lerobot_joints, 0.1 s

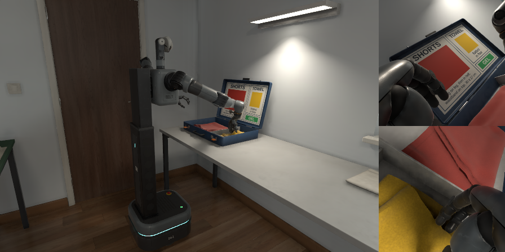R joints 49 46 -59 79 80 -68 -47, 596 -204 57, -5 -33 -94, 13 93 -34, 44, tips 16 17 123, 26 77 125, 6 77 125, -15 77 121. L joints -29 123 -26 132 81 50 -1, 439 310 215, 51 -40 -76, -60 47 -65, 40, tips 16 -18 124, 26 -75 125, 6 -75 125, -15 -76 121. Torso joints 730. Base. Camera -612 -1503 561, 50 83 -26, 86 -51 0
{"right_j1.pos": 49.1, "right_j2.pos": 46.0, "right_j3.pos": -58.7, "right_j4.pos": 79.3, "right_j5.pos": 80.0, "right_j6.pos": -67.5, "right_j7.pos": -46.6, "right_grip.pos": 45, "right_thumb_x.pos": 16.3, "right_thumb_y.pos": 16.8, "right_thumb_z.pos": 123.4, "right_index_x.pos": 26.3, "right_index_y.pos": 77.1, "right_index_z.pos": 125.0, "right_middle_x.pos": 5.6, "right_middle_y.pos": 76.5, "right_middle_z.pos": 124.9, "right_ring_x.pos": -15.3, "right_ring_y.pos": 77.3, "right_ring_z.pos": 121.3, "left_j1.pos": -28.9, "left_j2.pos": 123.0, "left_j3.pos": -25.6, "left_j4.pos": 131.6, "left_j5.pos": 80.7, "left_j6.pos": 49.8, "left_j7.pos": -1.2, "left_grip.pos": 42, "left_thumb_x.pos": 16.3, "left_thumb_y.pos": -18.2, "left_thumb_z.pos": 123.6, "left_index_x.pos": 26.1, "left_index_y.pos": -75.2, "left_index_z.pos": 124.5, "left_middle_x.pos": 5.6, "left_middle_y.pos": -75.2, "left_middle_z.pos": 124.8, "left_ring_x.pos": -15.1, "left_ring_y.pos": -75.5, "left_ring_z.pos": 121.2, "t1.pos": 730.1, "forward.pos": 0.0, "left.pos": 0.0, "turn_left.pos": 0.0}

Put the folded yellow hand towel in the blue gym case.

{"right_j1.pos": 48.8, "right_j2.pos": 46.6, "right_j3.pos": -58.4, "right_j4.pos": 79.2, "right_j5.pos": 80.4, "right_j6.pos": -67.6, "right_j7.pos": -47.4, "right_grip.pos": 45, "right_thumb_x.pos": 16.4, "right_thumb_y.pos": 17.3, "right_thumb_z.pos": 123.4, "right_index_x.pos": 26.2, "right_index_y.pos": 77.2, "right_index_z.pos": 125.0, "right_middle_x.pos": 5.6, "right_middle_y.pos": 76.5, "right_middle_z.pos": 124.9, "right_ring_x.pos": -15.1, "right_ring_y.pos": 76.6, "right_ring_z.pos": 121.4, "left_j1.pos": -28.9, "left_j2.pos": 123.0, "left_j3.pos": -25.6, "left_j4.pos": 131.6, "left_j5.pos": 80.7, "left_j6.pos": 49.8, "left_j7.pos": -1.2, "left_grip.pos": 42, "left_thumb_x.pos": 16.4, "left_thumb_y.pos": -18.8, "left_thumb_z.pos": 123.6, "left_index_x.pos": 25.9, "left_index_y.pos": -75.2, "left_index_z.pos": 124.5, "left_middle_x.pos": 5.6, "left_middle_y.pos": -74.8, "left_middle_z.pos": 124.7, "left_ring_x.pos": -14.9, "left_ring_y.pos": -75.0, "left_ring_z.pos": 121.2, "t1.pos": 730.1, "forward.pos": 0.0, "left.pos": 0.0, "turn_left.pos": 0.0}
